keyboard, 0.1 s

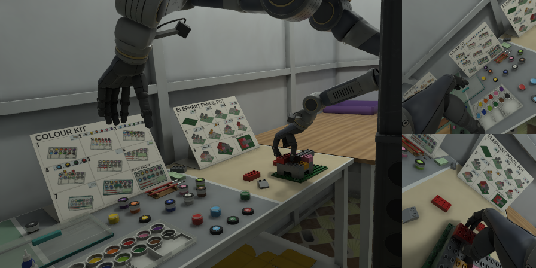R 289 352 1114, -1 100 0, -65 -1 76, 36, tips 15 22 124, 23 72 125, 6 73 125, -10 43 57, -22 41 52. L -149 92 629, 0 100 0, 66 0 -75, 96, tips 15 12 123, 21 -106 124, 4 -106 125, -13 -107 122, -28 -104 102. Base. Camera 422, -2 21 98, 100 9 0

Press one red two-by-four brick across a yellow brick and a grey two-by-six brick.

R> r2 z4 ring 0 1 -2 little 1 -1 4
